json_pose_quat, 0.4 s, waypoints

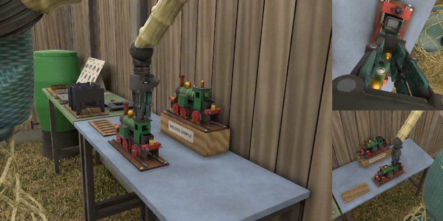R 562 -108 191, 1 0 -100, -96 28 -1, 24. Base. Camera -166 -903 484, 71 65 -26, 68 -73 2
{"arm": {"position": [0.562, -0.108, 0.191], "rotation": [0.003, -0.602, 0.798, -0.003], "gripper": 0.024}, "base": [0.000, 0.000, 0.000]}

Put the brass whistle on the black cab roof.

{"arm": {"position": [0.549, -0.088, 0.246], "rotation": [0.001, -0.599, 0.801, -0.006], "gripper": 0.059}}
